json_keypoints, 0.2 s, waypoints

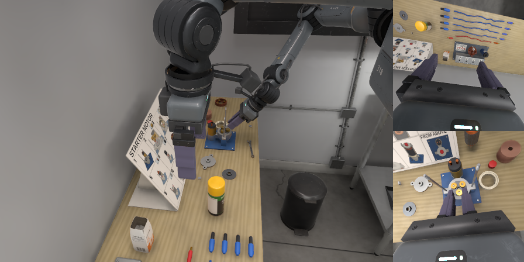R 477 -301 95, 65 2 -76, 2 -100 0, 19. L 518 322 479, 0 0 -100, 0 100 0, 94. Base. Camera 440 679 797, 15 -78 -60, -98 -17 -3
{"right": {"points": [400.0, -303.0, 186.7, 477.0, -281.5, 95.1, 477.9, -320.8, 95.1]}, "left": {"points": [517.7, 321.8, 598.9, 518.1, 378.8, 478.9, 518.1, 264.8, 478.9]}, "base": [0.0, 0.0, 0.000]}

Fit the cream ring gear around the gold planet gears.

{"right": {"points": [369.8, -304.6, 198.9, 446.6, -283.1, 107.1, 447.5, -322.4, 107.1]}, "left": {"points": [517.7, 321.5, 599.1, 518.1, 378.5, 479.1, 518.0, 264.5, 479.0]}}
